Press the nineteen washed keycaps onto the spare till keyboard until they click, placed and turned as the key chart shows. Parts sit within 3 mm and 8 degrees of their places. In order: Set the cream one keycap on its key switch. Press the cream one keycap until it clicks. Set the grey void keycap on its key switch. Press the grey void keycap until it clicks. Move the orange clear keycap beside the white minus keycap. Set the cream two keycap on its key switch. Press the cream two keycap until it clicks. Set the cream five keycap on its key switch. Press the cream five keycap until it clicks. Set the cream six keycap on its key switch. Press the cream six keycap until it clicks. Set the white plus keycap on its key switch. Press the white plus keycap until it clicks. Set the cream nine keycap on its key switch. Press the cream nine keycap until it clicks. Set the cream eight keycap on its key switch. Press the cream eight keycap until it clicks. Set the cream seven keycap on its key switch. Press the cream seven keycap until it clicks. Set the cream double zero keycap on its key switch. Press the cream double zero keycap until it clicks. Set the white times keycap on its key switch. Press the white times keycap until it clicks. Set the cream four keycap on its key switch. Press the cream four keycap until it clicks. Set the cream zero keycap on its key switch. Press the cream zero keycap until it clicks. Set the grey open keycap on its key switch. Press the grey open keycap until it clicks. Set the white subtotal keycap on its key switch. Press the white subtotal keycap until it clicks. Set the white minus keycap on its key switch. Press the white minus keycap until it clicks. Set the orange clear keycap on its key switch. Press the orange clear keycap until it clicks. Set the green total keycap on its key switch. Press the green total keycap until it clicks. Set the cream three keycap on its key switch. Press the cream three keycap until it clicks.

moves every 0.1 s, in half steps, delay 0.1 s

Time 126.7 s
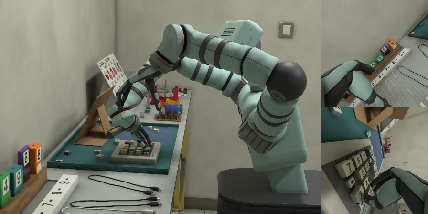C513 R492646712552585505509489599020t513522604i518556606m503554605e512567727 L489581586500600500600500492081t513510603i518411604m503410605e575555547

R502480515510494499500t500498500i500503500
R504490528510494499500
R503500525506496499500
R501506513
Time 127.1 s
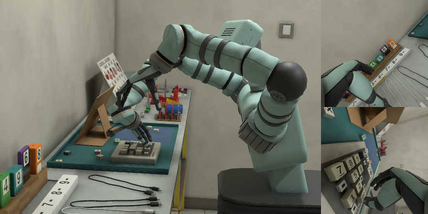C513 R492643716553584512505483598027t513519604i518559606m503559605e513564725 L489581586500600500600500492081t513510603i518411604m503410605e575555547

R501514506
R503520502
Rt503499501
R505512503t507496502
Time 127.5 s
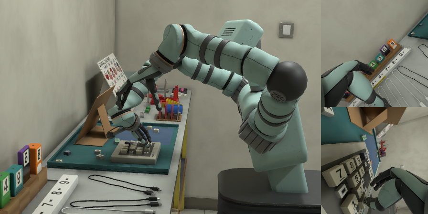C513 R492645717553584513504482598024t506523602i518560606m503559605e512566726 L490581586500600500600500492081t513510603i518411604m503410605e574555547

Rt509494503
R502508504t511493503
Rt513492503
Rt515492502
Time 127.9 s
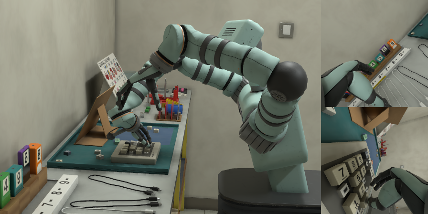C513 R492646717553584512504483598023t505523603i518560606m503559605e512566726 L490581586500600500600500492081t513510603i518411604m503410605e574555547

Rt517491502
Rt519491502
R503510502
R503516502t518490502
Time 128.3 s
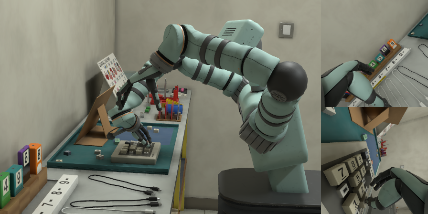C513 R492646717553584512504483598024t507523603i518560606m503559605e512566726 L490581586500600500600500492081t513510603i518411604m503410605e574555547

R501518503t519490502
R502518504t521488502
Rt523487502
Rt525487501
Rt526486501
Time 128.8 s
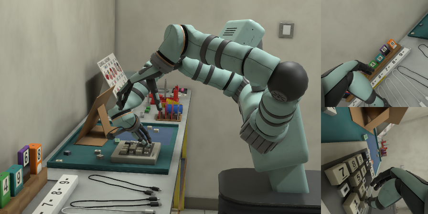C513 R492646717553584512504483599023t506523603i518560606m503559605e512567726 L490581586500600500600500492081t513510603i518411604m503410605e574555547

R502504504t528482500i500503500m500504500
R502484504t529481500
R496476502502500504500t527481499i500503500
R489482503501500506500t520486498
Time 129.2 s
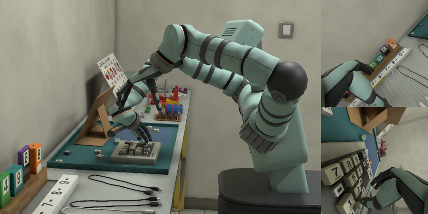C513 R492643717553584512504483599039t524511605i518562606m503563605e513564726 L489581586500600500600500492081t513510603i518411604m503410605e574555547

R467488508500502514500t508493499
R438492513497502524500t493502501
R417494516493500533500t485507502
R404496518493500538500t483510501
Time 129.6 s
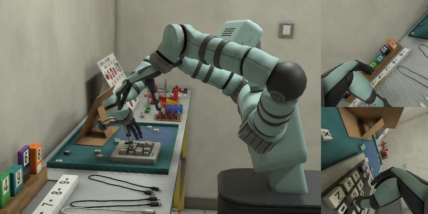C513 R481642719542590510507486599045t529505604i518563606m503563605e513564726 L489581586500600500600500492081t513510603i518411604m503410605e575555547

R397496520492498540500t487509500
R396498519491498541500
R404498518490498539500t496503500
R419500515490496534500
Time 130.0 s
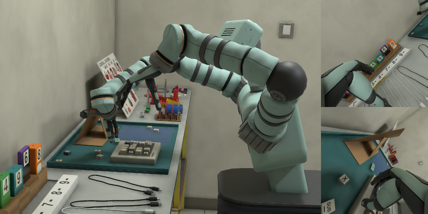C513 R457641722515599504509494599036t514515604i518563606m503563605e511569728 L489581586500600500600500492081t513510603i518411604m503410605e575555547

R445512513492496524500
R471532508496498514500
R491540504
R499534502
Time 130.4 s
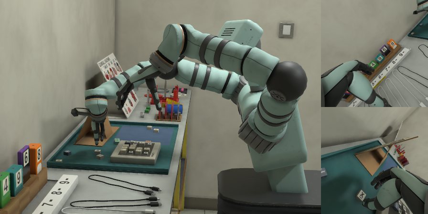C513 R447646724500600500508500600035t513515605i518563606m503563605e509575729 L489581586500600500600500492081t513510603i518411604m503410605e575555547

R503520502
R504506500
hold
hold
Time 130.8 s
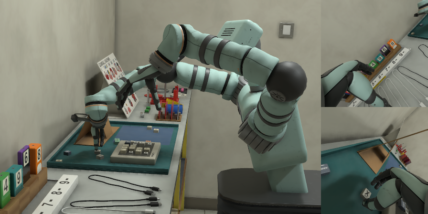C513 R446650724500600500508500600035t513516605i518563606m503563605e509578729 L489581586500600500600500492081t513510603i518411604m503410605e575555547

R503500502t500501500i500498500
R501510503t500507500i500493500m501494500
R499516502t500511500i500489500m501489500
R501516503t500504499i500497499m500499500
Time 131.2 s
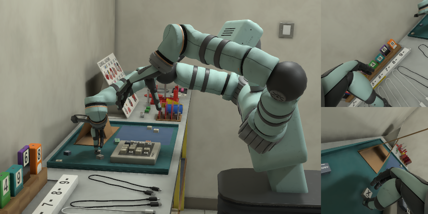C513 R446653724500600500508500600025t513521605i518557606m504558605e508580728 L489581586500600500600500492081t513510603i518411604m503410605e575555547

R503512502t500501500i500497500m500499500
R503504502t500504500i500497500m500496500
Rt500503500i500497500m500497500
Rt501507498i500494498m500497499
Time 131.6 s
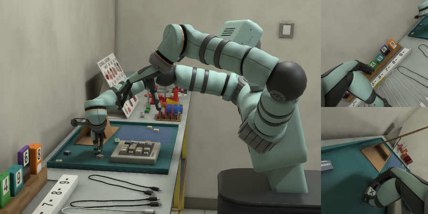C513 R446654724500600500508500600019t513523605i518554606m504555605e508581728 L489581586500600500600500492081t513510603i518411604m503410605e575555547

Rt501511496i499492497m500497498
hold
Rt501510497m500497499
R503496502t501509498
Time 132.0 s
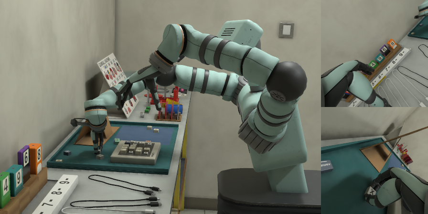C513 R446654724500600500508500600016t513525604i517553605m504554604e508581728 L489581586500600500600500492081t513510603i518411604m503410605e575555547

R503482502i500493498
R503462502
R506442502500496500500
R514434504500490500500e512460519
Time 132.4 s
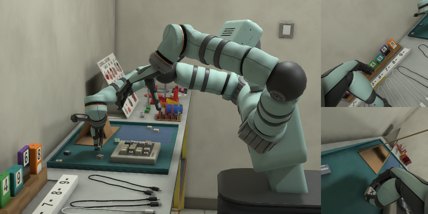C513 R446649724500600500508500600016t513525604i517553605m503554604e509579729 L489581586500600500600500492081t513510603i518411604m503410605e575555547

R532454513500470500500
R553480521500446500500
R573494527500426500500
R586496528499414497500
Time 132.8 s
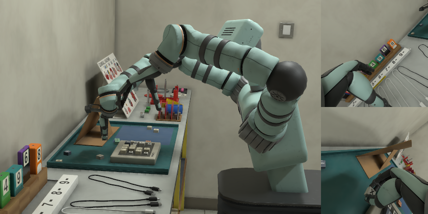C513 R454641727499600500477499597016t513525604i518553605m504554604e514566740 L489581586500600500600500492081t513510603i518411604m503410605e575555547

R593498528499410497500
R595498529499408497500
R592500530499410497500e595502619
R589502528499414497500e602530619
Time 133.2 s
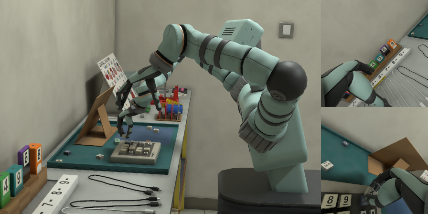C513 R474641733499600500421500561016t513525604i518553605m504554604e531557764 L489581586500600500600500492081t513510603i518411604m503410605e575555546

R573502522499428497500e594544599
R552504519500448500500e572540566
R528508513500472500500
R511510505501490498500
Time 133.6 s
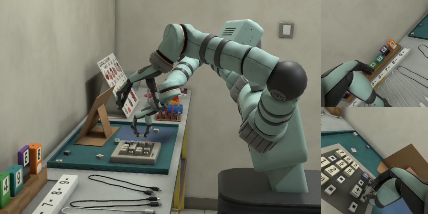C513 R487642737499600500402499518016t513525604i518553605m504554604e551564786 L490581587500600500600500492081t513510603i518411604m503410605e574555547

hold
hold
hold
hold
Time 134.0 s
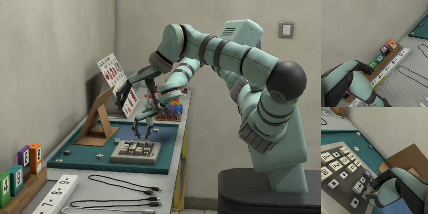C513 R488644738500600500401500515016t513525604i518553605m503554604e552565787 L489581586500600500600500492081t513510603i518411604m503410605e574555547

R503502499
R503508499500498500500t500510497
R503510499
R503508499
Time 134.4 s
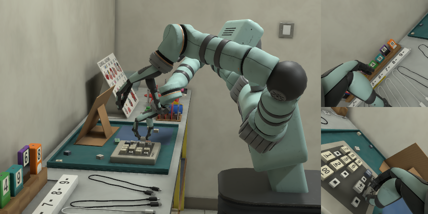C513 R488645738500600500401500515016t512525604i518553605m503554605e552566787 L489581586500600500600500492081t513510603i518411604m503410605e574555547

R503506499
R502506501
hold
hold
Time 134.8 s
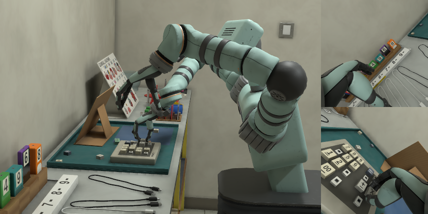C513 R488647737500600500401500515016t512525604i518553605m503554605e551566787 L489581586500600500600500492081t513510603i518411604m503410605e574555547

R502500501499500502500t500507499i500495499m500498500
Rt500502500i500498500m500499500
R502498501501500503500t500499500i500501500m500501500
Rt500499500
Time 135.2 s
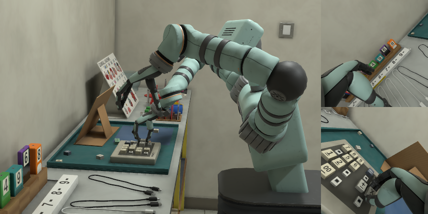C513 R488647737499600500401499515017t512524604i518553605m503555605e551567787 L489581586500600500600500492081t513510603i518411604m503410605e574555547

Rt500498500i500502500m500502500
R504496500499500502500t500498500i500503500m500503500
R504484500501500506500t500498500
R503476499502500508500t500498500i500503500
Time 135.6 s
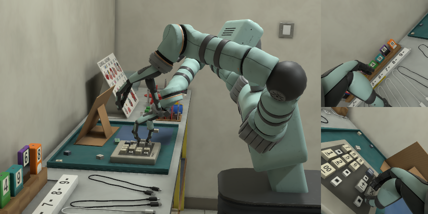C513 R488647737498600500401498515022t512522604i518556605m503557605e551567787 L489581586500600500600500492081t513510603i518411604m503410605e574555547

R503482499500500507500m500501500
Rt501498500i500502500
Rm500501500
hold
hold
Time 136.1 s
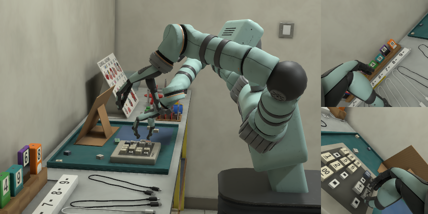C513 R488644737494600501401494514026t513520604i518559605m503559605e553567788 L489581586500600500600500492081t513510603i518411604m503410605e574555547

hold
hold
R501496498
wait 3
R488496504501500506500
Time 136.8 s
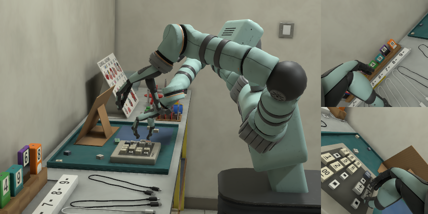C513 R488644737494600501401494514027t513520604i518559605m503559605e553566788 L489581586500600500600500492081t513510603i518411604m503410605e574555547

R474494507502502508500
R480498506
R492506502
R499520502
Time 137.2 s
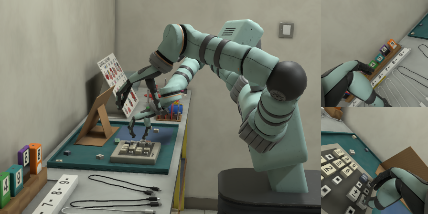C513 R484644738490600502402490515027t513520604i518559605m503559605e551567787 L489581586500600500600500492081t513510603i518411604m503410605e574555547

R502528501
R502528501
R500526504500500500500
Rt503496502
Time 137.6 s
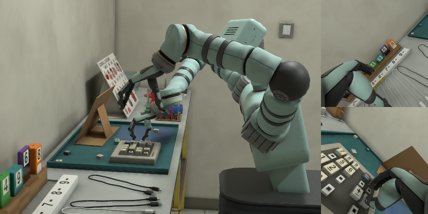C513 R484645737490600501402490515024t510523603i518559605m503559605e549568786 L491581586500600500600500492081t513510603i518411604m503410605e574555546

hold
R496520507t504492503i500503500m500503500
R497500508t505491503
R499480509t505491503
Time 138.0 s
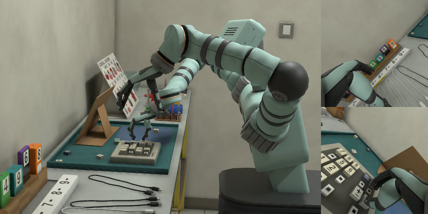C513 R484645737491600501401491515026t511521603i518560605m503560605e549568786 L490581586500600500600500492081t513510603i518411604m503410605e574555546

R503476514501506506500t505491502
R511476524501516506500t501498500
R521486556503538507500t498502499
R528494591505558510500t497504499
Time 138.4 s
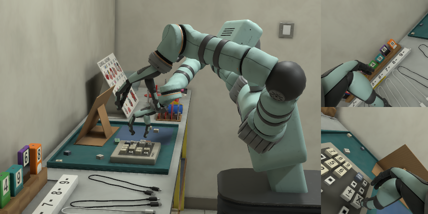C513 R484642742489599503404489524036t515513606i518562605m503562605e553567788 L489581586500600500600500492081t513510603i518411604m503410605e574555547

R529498615508572510500
R530500625511580509500e514498504
R531500628512584507500e500484493
R531498628515584507500e491486492
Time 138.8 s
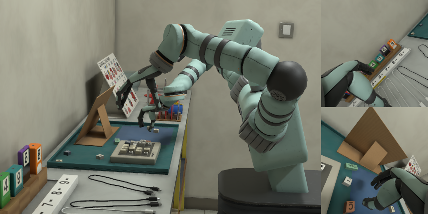C513 R491642771487598517437479575033t513517605i518562605m503562605e560568791 L489581586500600500600500492081t513510603i518411604m503410605e574555547

R531496628516584505500e486500496
R532498626515582502500e480504494
R527500611514574500500e474504493
R522502589512560500500
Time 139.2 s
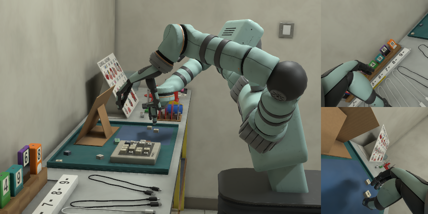C513 R497642795498596530483470594033t513517605i518562605m503562605e559568791 L489581586500600500600500492081t513510603i518411604m503410605e574555547

R514518553507536500500
R508534524506516499500
R505534508503506499500
R502526501
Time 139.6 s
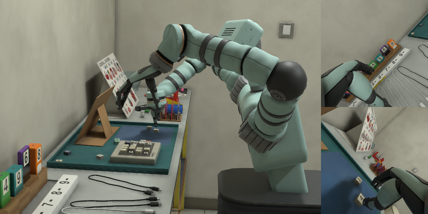C513 R500648806506594534506466594033t513517605i518562605m503562605e553571790 L489581586500600500600500492081t513510603i518411604m503410605e574555547

R500514500
hold
R503496499
hold
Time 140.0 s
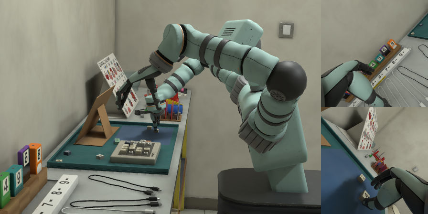C513 R499650806506594534506466594033t513517605i518562605m503562605e552572789 L489581586500600500600500492081t513510603i518411604m503410605e574555547

hold
hold
R503508499t500506499i500494500m500495500
R503518499i500490500m500490500
R503516499t500505500i500495500
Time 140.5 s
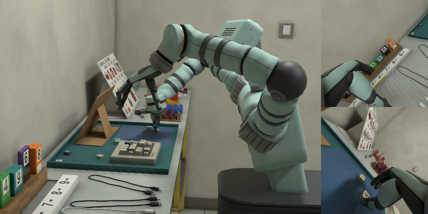C513 R500651806505594534506466594031t513518605i518561605m503561605e552572789 L489581586500600500600500492081t513510603i518411604m503410605e574555547

R500510500500502500500t500504500i500494500m500495500
Ri500497500m500497500
R503500499500500500500t500504500
Rt501500500m501500500
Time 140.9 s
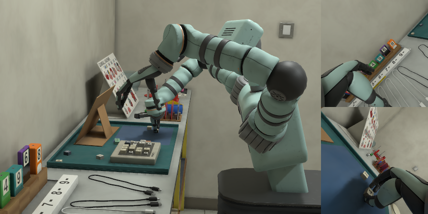C513 R500654806506594534507466594017t513523604i518553606m503553605e550574789 L489581586500600500600500492081t513510603i518411604m503410605e574555547

Rt500503499i500496498m500499499
Ri500496499
hold
R502498501m500498500
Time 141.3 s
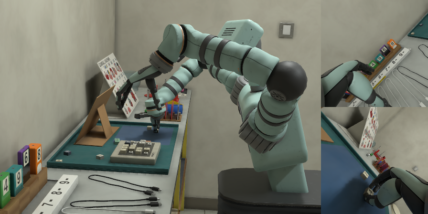C513 R500654806506594534506466594016t513524604i518552605m503553605e550574789 L489581586500600500600500492081t513510603i518411604m503410605e574555547

hold
hold
R502482501
R503464499
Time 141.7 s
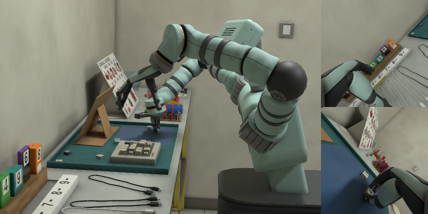C513 R500652806506594534506466594014t513525604i518551605m503552605e551573789 L489581586500600500600500492081t513510603i518411604m503410605e574555547

R500446496t500503500
R500436486
R493454458i500498500
R488480426502500501500i500498499m500497499
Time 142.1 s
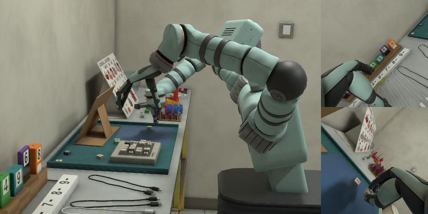C513 R499642803506594534507466594013t513525604i518550605m503552605e554569789 L490581586500600500600500492081t513510603i518411604m503410605e574555547

R478494399t500503499i500498499
R475498382503500499500
R476498374503500499500i500499500
R477498372502500501500
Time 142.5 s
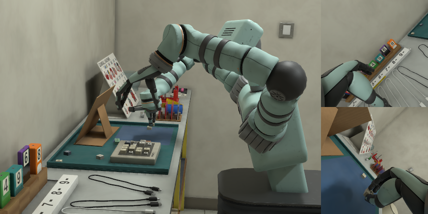C513 R493641777505593536506464593012t513526604i518548604m503552605e537565776 L489581586500600500600500492081t513510603i518411604m503410605e574555547

R477498372
R476498374502498501500
R476498374
R476498374
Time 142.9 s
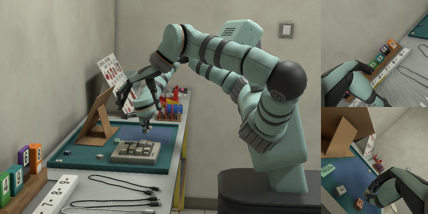C513 R488641749504592538505462592012t513526604i518548604m503552605e521565757 L489581586500600500600500492081t513510603i518411604m503410605e574555547

R476498374501500503500
R475498375
R473498377502500501500
R476498381
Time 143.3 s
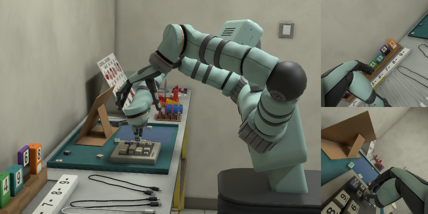C513 R482641725503592539506461592012t513526604i518548604m503552605e514567739 L489581586500600500600500492081t513510603i518411604m503410605e575555547

R482500404
R488502433499498502500
R494502465
R497504489
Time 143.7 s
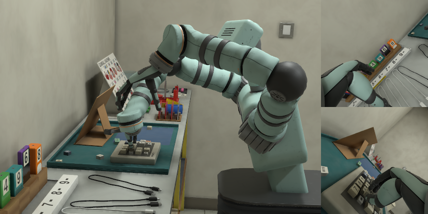C513 R478642706503592540506460591012t513526604i518548604m503552605e511570718 L489581586500600500600500492081t513510603i518411604m503410605e575555547

hold
hold
hold
hold
hold
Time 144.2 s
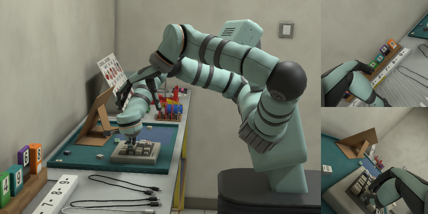C513 R478643705503592540506460592012t513526604i518548604m503552605e511571716 L489581586500600500600500492081t513510603i518411604m503410605e575555547

R502498504
hold
hold
hold
R503502502506492506500
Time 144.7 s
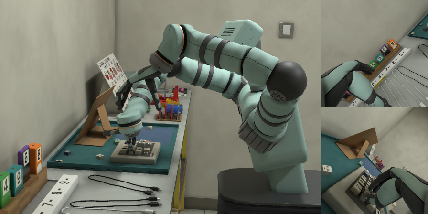C513 R478643705503592540506460592012t513526604i518548604m503552605e511571717 L489581586500600500600500492081t513510603i518411604m503410605e575555547

R503506502512486510500
R503508502509490508500
R502508501e501504491
R502508501
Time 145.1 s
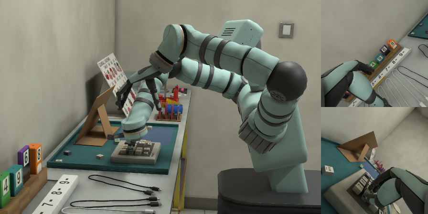C513 R478645706495589545502455589012t513526604i518548604m503552605e511572714 L489581586500600500600500492081t513510603i518411604m503410605e575555547

R502506501
Rt500502500m500496499
hold
R503498502
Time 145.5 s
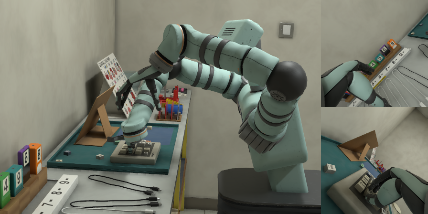C513 R478646705495589545502455589012t513525604i518548604m503552606e511573714 L489581586500600500600500492081t513510603i518411604m503410605e574555547

Rt500504499m500497499
Rt500503499m500498499
Rt500501500m500499500
R501496503497498501500t500499500i500501500m500501500
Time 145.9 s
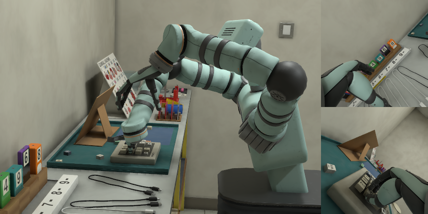C513 R478646706495589545502455589012t513526604i518547604m503552606e511573714 L489581586500600500600500492081t513510603i518411604m503410605e575555547

Rt500498500i500502500m500501500
R503498502498500499500t500497500i500503500m500502500
R503496502t500497500i500503500m500503500
R502494504496500500500t500497500i500506500m500505499
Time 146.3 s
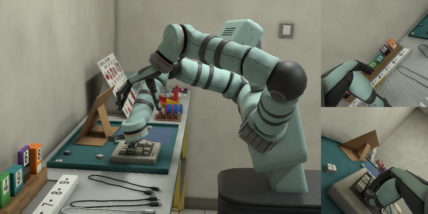C513 R478646706495590543501457590016t513523604i518550604m503553606e511572715 L489581586500600500600500492081t513510603i518411604m503410605e575555547

R503484507478500501500t500499500i500506501
R501476513460498501500i500505501
R502482527455498500500i500503501m500501500
R503494537462498500500
